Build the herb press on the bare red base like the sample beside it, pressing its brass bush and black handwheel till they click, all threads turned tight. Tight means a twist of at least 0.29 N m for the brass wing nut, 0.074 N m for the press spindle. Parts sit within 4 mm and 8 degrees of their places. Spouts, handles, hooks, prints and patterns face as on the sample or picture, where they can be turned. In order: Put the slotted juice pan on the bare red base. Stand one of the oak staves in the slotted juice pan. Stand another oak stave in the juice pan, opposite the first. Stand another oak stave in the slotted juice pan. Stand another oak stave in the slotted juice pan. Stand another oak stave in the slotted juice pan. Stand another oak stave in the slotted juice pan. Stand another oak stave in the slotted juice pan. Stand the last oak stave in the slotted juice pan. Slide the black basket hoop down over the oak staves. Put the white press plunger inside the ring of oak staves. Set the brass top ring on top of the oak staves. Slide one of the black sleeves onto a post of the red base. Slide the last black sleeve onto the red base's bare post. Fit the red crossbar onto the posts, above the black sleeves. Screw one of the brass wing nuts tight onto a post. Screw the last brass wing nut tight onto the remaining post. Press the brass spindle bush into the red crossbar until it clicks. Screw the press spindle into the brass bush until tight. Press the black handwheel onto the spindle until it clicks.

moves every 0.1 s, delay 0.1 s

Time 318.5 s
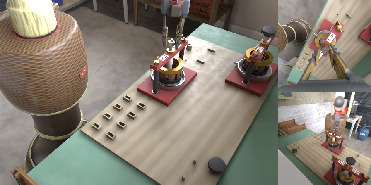C543 R529638463499600501600501505031e453497471

R499499499501442500500
R499498499502443499500
R499498499502443499500
R498498499501442499500
R498498499501442500500
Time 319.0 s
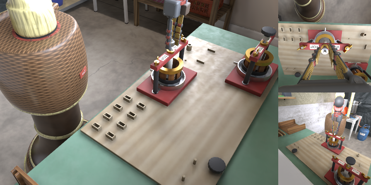C543 R529638463499600501545499589031e453497471

R499498500501443500500
R500499499501443499500
R499499499501442499500
R498498499501442500500
R499498500501443500500
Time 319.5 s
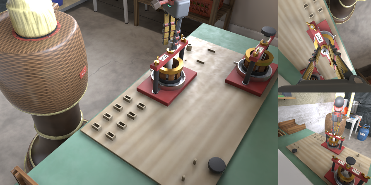C543 R529638463498600501445498584031e453497471

R499498500502443499500
R499498500502442499500
R498498499501442499500
R498499499501443499500
R498499499501443500500
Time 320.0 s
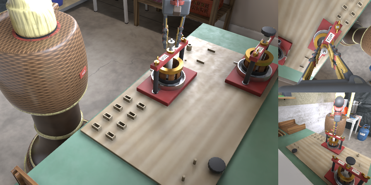C543 R529638463498600501400498494031e453497471

R499498500501442500500
R499498500501445499490
R499498500501463499500
R498498499501482500500
R499498499501493500500
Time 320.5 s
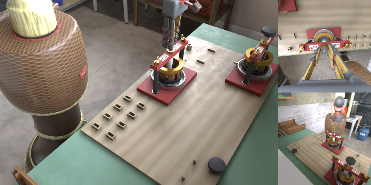C543 R529638463498600501439499421031e453497471

R499499499
hold
hold
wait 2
R498499499499522500500
R498499499499545500500
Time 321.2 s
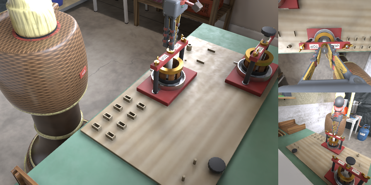C543 R529638463498600501442500419024e454497471

R498499498499555500500
R498499498498555501500
R498499498498555501500
R498499498498556501500
R497499498499556502500
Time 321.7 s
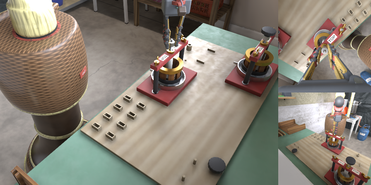C543 R530638463499600501400499495024e453497471

R497499498499555502500
R497499498498555502500
R497499498498555502500
R496499498499556502500
R496499498499556502500
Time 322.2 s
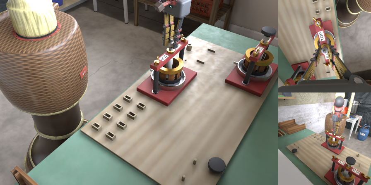C543 R530638463499600501442499581024e453497471

R496499499499555502500
R496499499499555502500
R496499499499555501500
R496499499499556501500
R496499499499556502500
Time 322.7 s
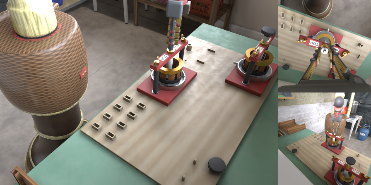C543 R530638463499600502537499593024e453497471

R496499500499555502500
R496499500498555502500
R496499500498555502500
R497499500499556502500
R497499500499556502500
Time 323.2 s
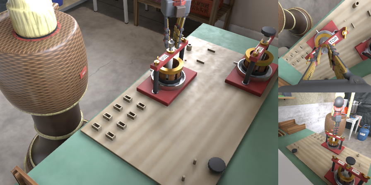C543 R529638463500600501598500519024e453497471

R497499500499555502500
R497499500499555502500
R498499500499555502500
R498499500499555502500
R498499500499555502500
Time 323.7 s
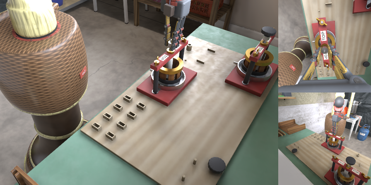C543 R529638463499600501569501428024e453497471

R498499500499552501510
R498499500500533501507
hold
R498498499500502501500
hold
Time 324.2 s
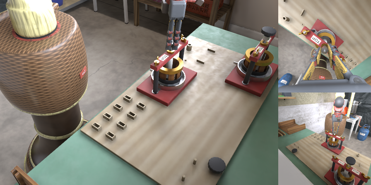C543 R529639463498600501507501400028e454498471

hold
hold
hold
R499499500501477499500
R499499500501453499500
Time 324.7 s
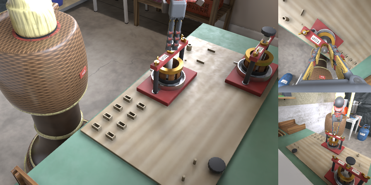C543 R529638463498600501510501400031e454498471

R499498499501443499500
R499498499501443499500
R499498499501443500500
R498498499501442500500
R499498499502442499500
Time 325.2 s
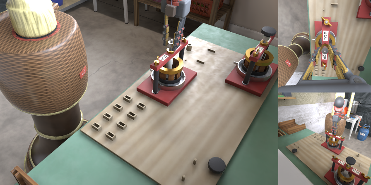C543 R529638463498600500590502456031e454498471

R498499499502442499500
R499498499501443500500
R499498499501443500500
R499498500501442499500
R498499499502442499500
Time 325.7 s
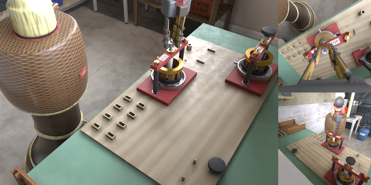C543 R529638463498600501583501556031e454498471

R499498499501443500500
R499498499501443500500
R499499500501442499500
R499499499502442499500
R499498499501443499500
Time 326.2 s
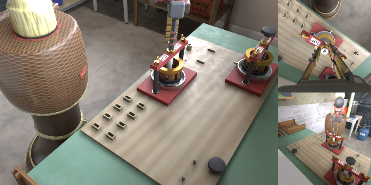C543 R529639463498600501493499600031e454498471

R499498499501443499500
R498499500501442500500
R499499499501442500500
R499498499501443499500
R499498499502443499500
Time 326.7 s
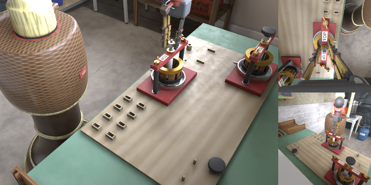C543 R529639463498600501410498544031e454498471

R498498500501442500500
R499498500501445500489
R499498500501462499500
R498499499501481499500
R498499499
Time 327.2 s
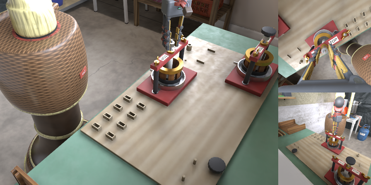C543 R529638463498600501408499460031e454498471

R499498499500499500500
hold
hold
hold
R498498499500500500495
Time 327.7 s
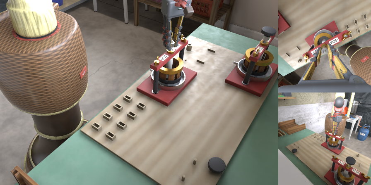C543 R530639463498600501409499458024e454498471

hold
hold
R498498499499521500500
R498498499499543501500
R498498499499553501500
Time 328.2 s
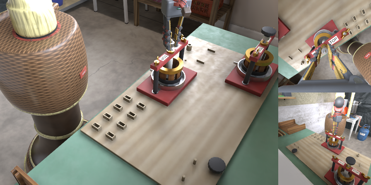C543 R530639463498600501403499476024e454498471

R497498499499554501500
R497498499498554501500
R497498499498554502500
R497498499499554502500
R497498499499554502500
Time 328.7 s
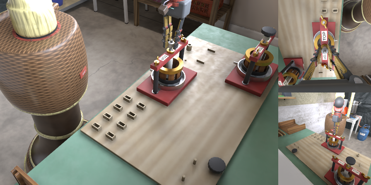C543 R530639463499600501425498566024e454498471

R497498499499554502500
R497498499499554502500
R497498499499554502500
R497498499499554502500
R497498499499554502500
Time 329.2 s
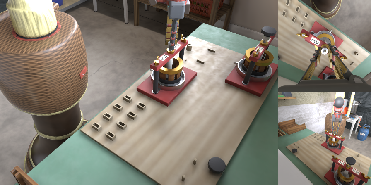C543 R530639463499600501511499599023e454498471

R497498499499554502500
R497498499499554502500
R497498499498554502500
R497498500498554502500
R497498500499554502500
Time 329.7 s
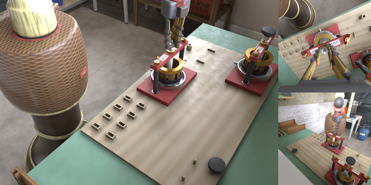C543 R529639463500600501588500547024e453498471

R497498500499554502500
R497498500499554502500
R497498500499554503500
R497498500499550503500
R498497500499532502500
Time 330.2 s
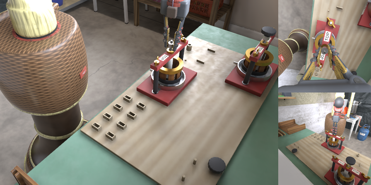C543 R529639463500600501589500455024e453497471

R498497499500513502500
hold
hold
R498497500500523502500
R498497500500545502500
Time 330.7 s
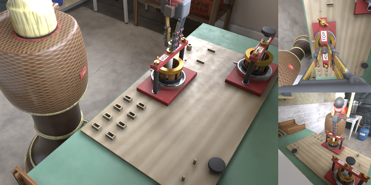C543 R529639463500600501577501436023e454498471

R498497500499555502500
R498497499499552502500
R497497499500535501500
R497498499500516500500
hold
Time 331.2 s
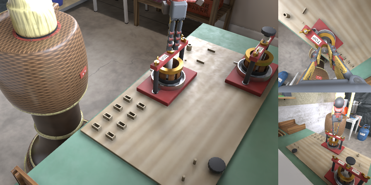C543 R530639463499600501514501401024e454498471

hold
R498497499500502501510
hold
hold
R498497499
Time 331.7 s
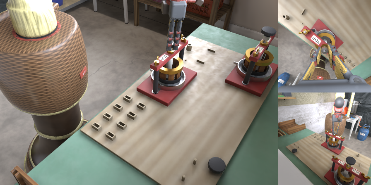C543 R529639463499600501511501401027e454498471

R499498500
hold
hold
hold
R499493499
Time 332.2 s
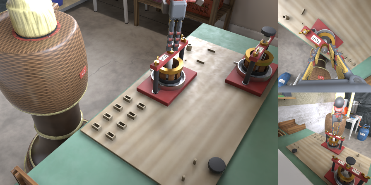C543 R529639463498600501510501401034e454498471

R499487499
R499478497
R500472493500500500533
R504475483500499500500
R507484472
